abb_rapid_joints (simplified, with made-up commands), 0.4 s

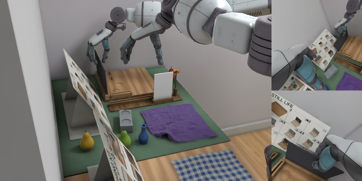R joints 87 20 -43 34 63 -56 -22, 1022 -273 170, -1 5 -100, 92 38 1, 22, tips 22 37 154, 30 79 155, 6 79 155. L joints 113 38 -94 105 57 -72 69, 771 52 335, 0 0 -100, -100 8 0, 114, tips 22 9 153, 30 -124 155, 6 -126 154. Torso joints 498. Base. Camera 706 1078 807, 8 -85 -51, -100 -10 1
T_ROB_R: MoveAbsJ [87.4,20.0,-42.8,33.5,62.7,-56.5,-22.3], v10, fine, tool0;
T_ROB_R: g_MoveTo 21.8;
T_ROB_R: Set_thumb [21.7,36.9,153.7];
T_ROB_R: Set_index [29.6,78.9,155.0];
T_ROB_R: Set_middle [6.2,79.4,154.6];
T_ROB_L: MoveAbsJ [112.8,37.5,-93.7,104.9,56.8,-71.9,69.1], v10, fine, tool0;
T_ROB_L: g_MoveTo 113.6;
T_ROB_L: Set_thumb [21.7,9.3,153.1];
T_ROB_L: Set_index [29.8,-124.0,155.0];
T_ROB_L: Set_middle [5.9,-125.5,154.4];
Set_torso [497.5];
Set_base [0.0,0.0,0.0];

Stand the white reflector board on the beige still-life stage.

T_ROB_R: MoveAbsJ [82.9,29.7,-43.2,56.7,58.2,-63.7,-5.9], v300, fine, tool0;
T_ROB_R: Set_thumb [21.6,37.1,153.7];
T_ROB_R: Set_middle [6.2,79.5,154.6];
T_ROB_L: MoveAbsJ [110.6,34.8,-95.0,105.0,58.1,-63.4,58.1], v200, fine, tool0;
T_ROB_L: g_MoveTo 81.5;
T_ROB_L: Set_thumb [21.8,-8.4,153.5];
T_ROB_L: Set_index [29.8,-107.0,154.8];
T_ROB_L: Set_middle [5.9,-107.6,154.4];
Set_base [0.0,-0.1,0.0];
